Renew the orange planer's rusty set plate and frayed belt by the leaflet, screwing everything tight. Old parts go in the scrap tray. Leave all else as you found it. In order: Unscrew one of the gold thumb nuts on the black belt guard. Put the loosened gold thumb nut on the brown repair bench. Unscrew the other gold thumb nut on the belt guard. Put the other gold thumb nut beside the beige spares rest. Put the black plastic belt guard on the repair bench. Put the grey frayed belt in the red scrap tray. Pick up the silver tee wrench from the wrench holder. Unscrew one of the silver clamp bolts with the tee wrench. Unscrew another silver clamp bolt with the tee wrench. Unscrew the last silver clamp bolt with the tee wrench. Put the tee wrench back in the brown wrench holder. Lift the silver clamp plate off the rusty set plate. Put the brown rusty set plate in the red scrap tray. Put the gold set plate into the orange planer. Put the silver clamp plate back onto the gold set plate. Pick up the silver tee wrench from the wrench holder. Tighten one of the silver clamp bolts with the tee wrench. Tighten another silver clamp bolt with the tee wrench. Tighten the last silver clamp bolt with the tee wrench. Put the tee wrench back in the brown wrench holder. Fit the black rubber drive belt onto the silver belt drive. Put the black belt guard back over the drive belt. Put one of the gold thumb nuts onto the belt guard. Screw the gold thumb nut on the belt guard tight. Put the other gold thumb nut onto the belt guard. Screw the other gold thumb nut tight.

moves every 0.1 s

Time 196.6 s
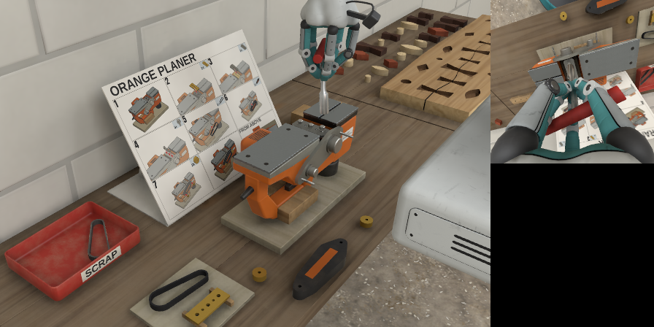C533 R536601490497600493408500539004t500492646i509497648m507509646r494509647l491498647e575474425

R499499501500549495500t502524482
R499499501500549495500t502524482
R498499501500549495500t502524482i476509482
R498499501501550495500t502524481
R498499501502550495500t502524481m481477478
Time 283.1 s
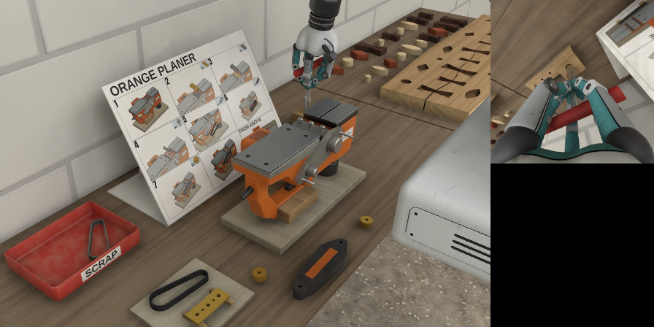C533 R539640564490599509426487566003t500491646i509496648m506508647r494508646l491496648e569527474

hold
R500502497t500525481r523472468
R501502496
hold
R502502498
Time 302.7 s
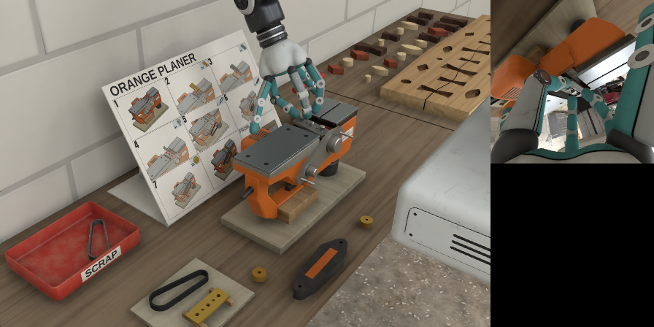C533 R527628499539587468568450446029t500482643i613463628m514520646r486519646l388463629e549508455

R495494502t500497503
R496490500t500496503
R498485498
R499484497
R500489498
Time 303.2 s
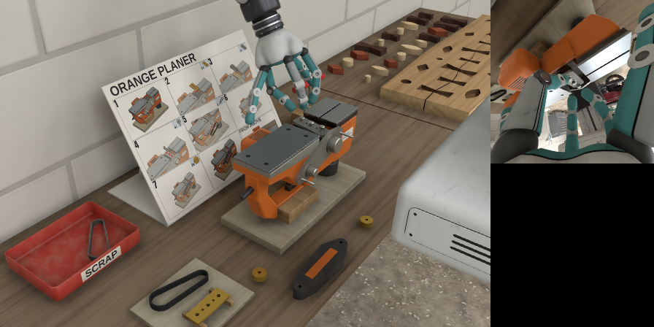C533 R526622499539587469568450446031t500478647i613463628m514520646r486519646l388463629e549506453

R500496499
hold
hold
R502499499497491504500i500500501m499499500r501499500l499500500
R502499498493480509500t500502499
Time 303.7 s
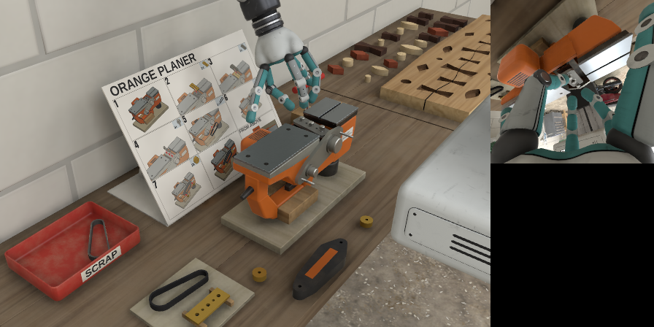C533 R525622499539587469571451450031t500478647i613463628m514520646r486519646l387463629e549505453

R503498497490469514500t500508497i497501503m497495498r504495498l502501502
R504499497488461517500t500501500i499500501m499499500r501499500l501500501
R503499497488457519500t500498501
R503499497488455519500i501500499
R503499497489454518500
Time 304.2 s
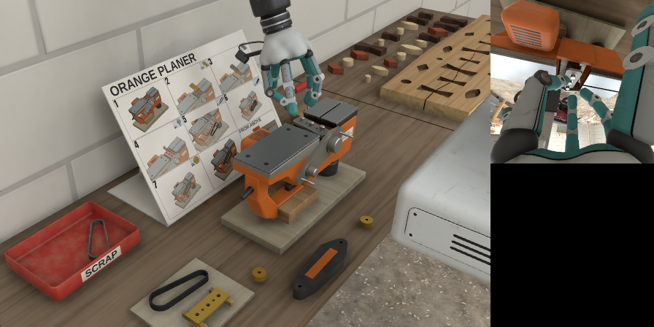C533 R526622498530592476593477529027t500479647i612463629m513518646r487518646l387463629e552499449

R504499497490453517500t500499500
R504499496491453516500
R504499496491453515500
R503499497492452514500
R503499497493452514500
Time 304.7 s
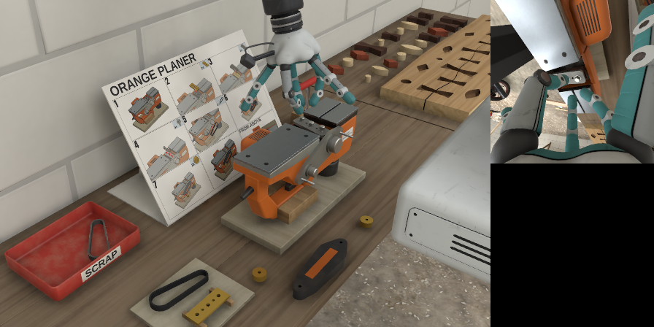C533 R528622496522596483537508592028t500478647i613463629m513518646r487518646l387463629e556493445

R503499497494451513500
R504499497495451513500
R504499497496451512500
R504499497497451511500
R503499497498451510500
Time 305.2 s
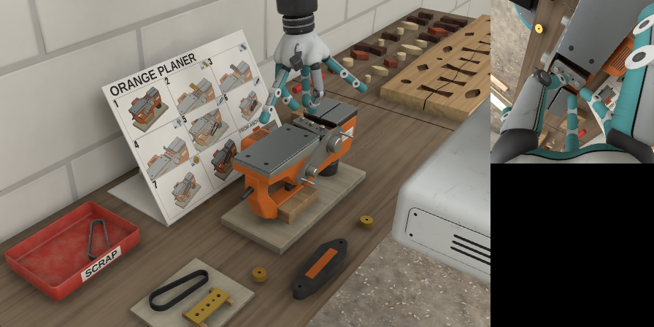C533 R529622495513599490456515589028t500478647i613463629m513518646r487518646l387463629e560488441

R503499496499451509500
R503499496500452508500
R504500496501452507500
R504499497501452506500
R503499497502453506500
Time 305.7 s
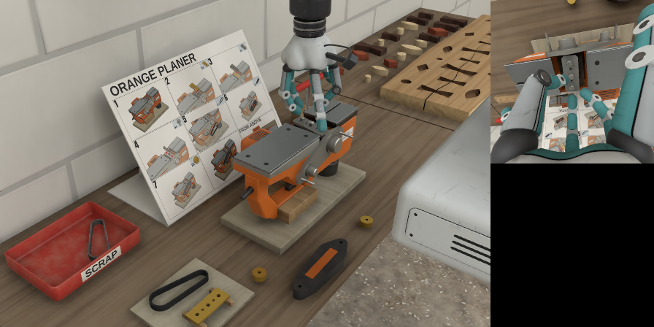C533 R530622494503600498401503512028t500478647i613463629m513518646r487518646l387463629e564484438

R503499497503454505500
R504499497504454504500
R503499497505454504500
R503499497505459503500
R503500497505467502500
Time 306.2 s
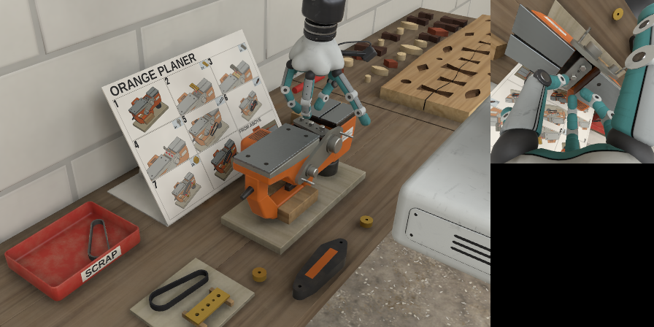C533 R531622493495600505423499437028t500478647i613463629m513518646r487518646l387463629e567480435

R502500498503479501500
hold
R501499500
R501499500500500500500
hold
hold
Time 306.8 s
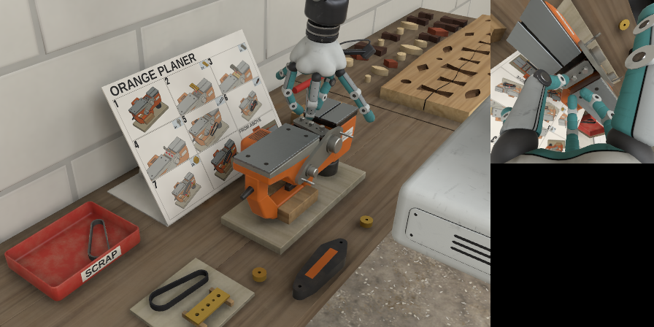C533 R531622493493600506431500427028t500478647i613463629m513518646r487518646l387463629e568480434

R500502500
R500506500500500501500
R500510500499499501500
R500512500499499501500
R499512500
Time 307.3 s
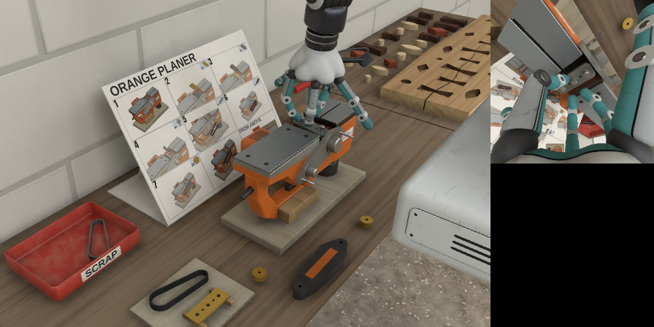C533 R530627493492600505432498427028t500478647i613463629m513518646r487518646l387463629e566482437

R500509500
R501505499
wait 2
Rm499498500r501499500
Rr501498500
hold
Rm499498500r501498500
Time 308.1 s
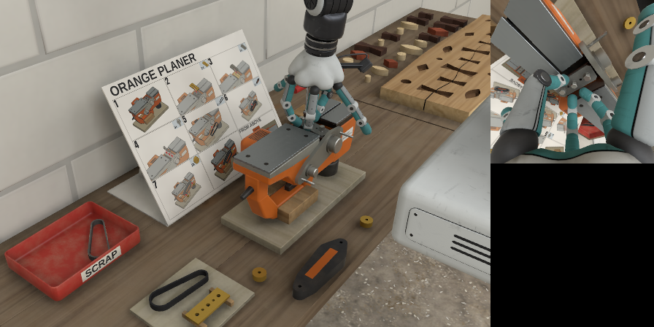C533 R530629493492600505432498427025t500478646i613463629m512516646r488516646l387463629e565483439

hold
Rm499498500r501498500
hold
Rm499498500r501498500
hold
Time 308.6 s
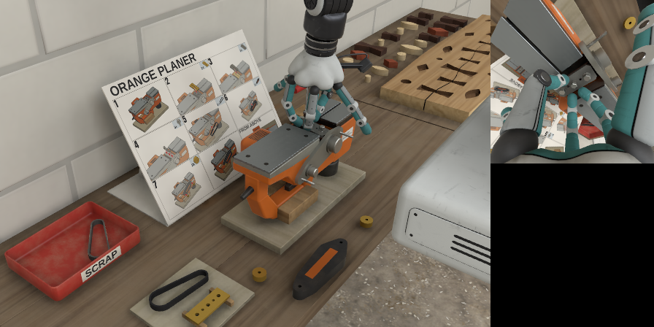C533 R530629493492600505432498427023t500478646i613463629m511515647r489515647l387463629e565483439

Rm499499500
Rr501499500
Rm498499500
hold
Rt500503500m499498500
Rr501498500
Rm501497500
Rt500503500
Rm501497500r500498500
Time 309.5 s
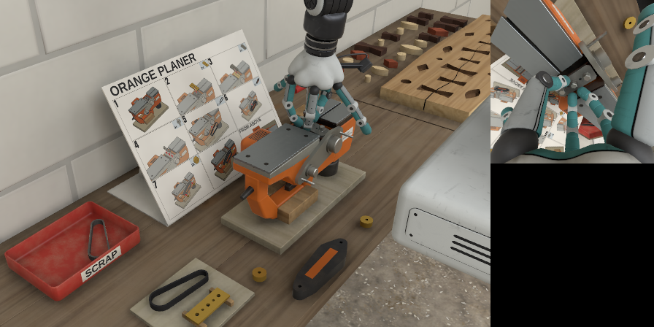C533 R530629493492600505432498427020t500481647i613463629m510514648r490514648l387463629e565483439

R501500500t500503500r500497500
Rt500503500m501497500
Rr499497500
Rm500496499r499496499
hold
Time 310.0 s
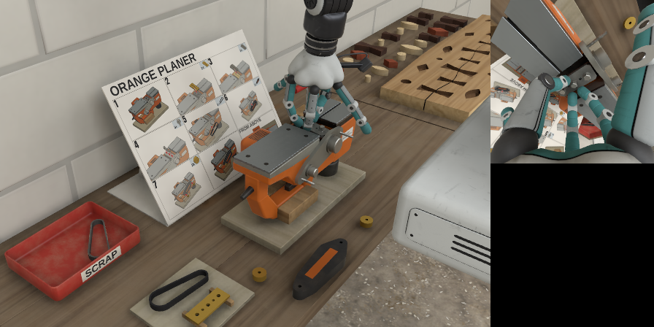C533 R530629493492600505432498427020t500481648i613463629m510514649r490514649l387463629e565483438

hold
Rt500507497i499500501m496494497r504494497
Rt500510495i495502504m494492495r506492495l503501503
Ri494502505m494491495r506491495l507503506
Ri494502505l507503506
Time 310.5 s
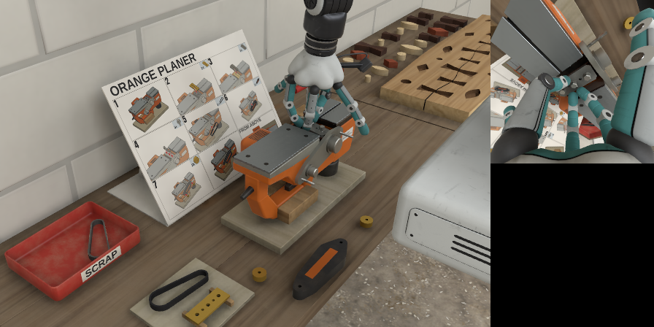C533 R530629493492600505432498427018t500481648i608465633m508514648r492514648l392465634e565483439

Rt500510495i494502505l506502505
Ri494502505l506502505
Ri494502504l506502504
R501499500i494502504l506502504
R501498500i493502504
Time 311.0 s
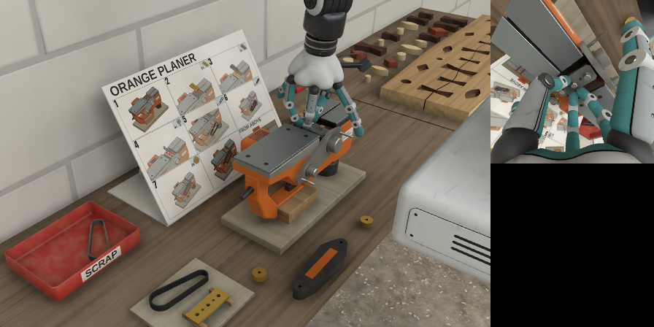C533 R530629493492600505432498427018t500481648i599468639m508514648r492514648l401468640e565483439

R501497500i493502504l505502503
R501495500i493502504l505502503
Ri494502503l505501503
hold
R501499499i497501502l503501501
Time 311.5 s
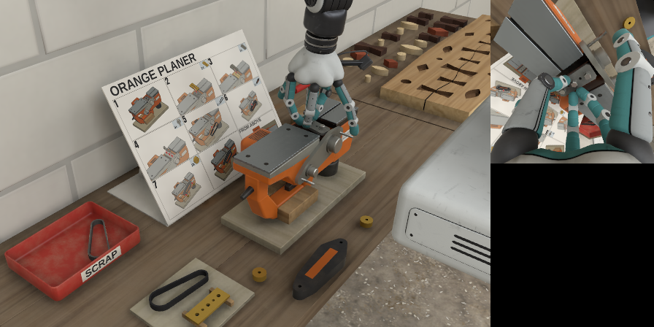C533 R530628493492600505432498427018t500481648i591471644m508514648r493514648l406469643e566483438

hold
hold
Rl503501501
R501498500
R501495500
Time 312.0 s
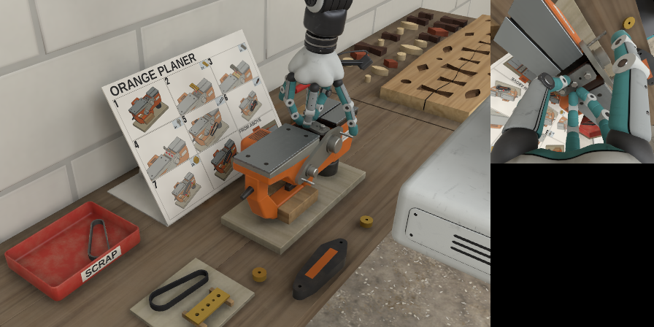C533 R530627493492600505432498427018t500481648i589471645m508514648r493514648l411471645e566483438

R501491500
R501486499
R500482497
R495484492
R489489486499499499500
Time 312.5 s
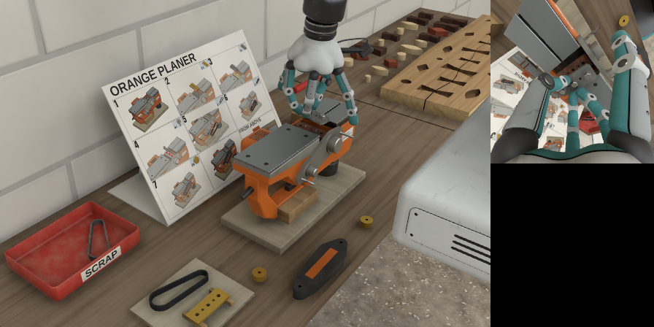C533 R529620491492600505432498427018t500481648i589471645m508514648r493514648l411471645e568479433

R484494481499499498500
R482497478499499497500
R481499476499498497500
R481499476499498498500
R482499477499499498500
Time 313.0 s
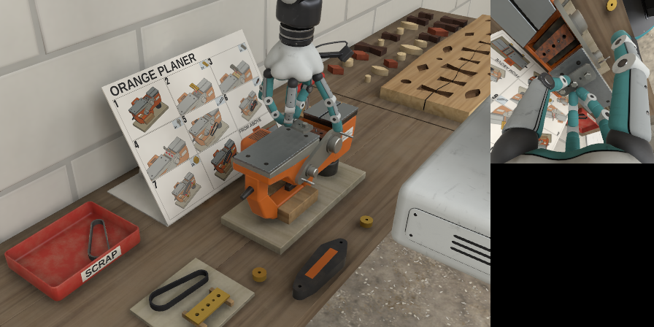C533 R518620479497600503434501425018t500481648i589471645m508514648r493514648l411471645e563478428

R482499477499499498500
R482499477499498498500
R482499478499498498500
R485499481499499498500
R489499485
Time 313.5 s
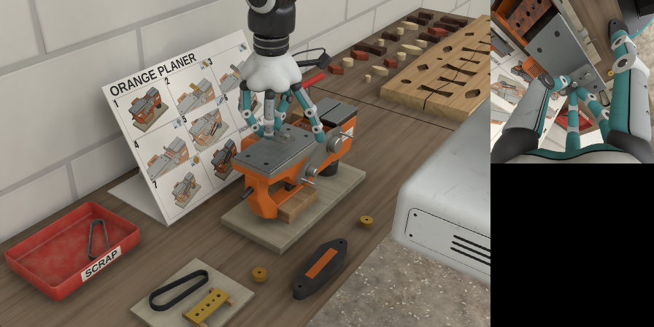C533 R509620468501600502436503423018t500481648i589471645m508514648r493514648l411471645e558479423

R495498492
hold
hold
hold
hold
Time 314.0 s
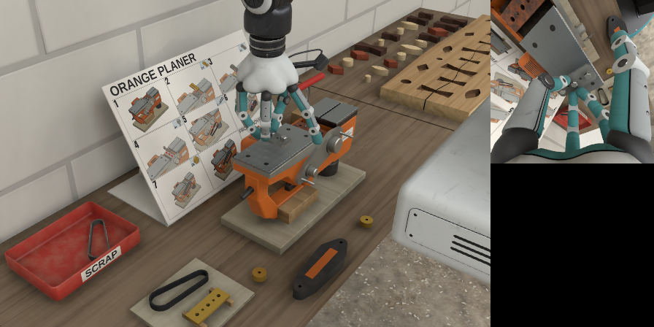C533 R508619466501600502436502423018t500481648i589471645m508514648r493514648l411471645e557479423

R501503500
R501507500
R501509500
R501509500
R502507500
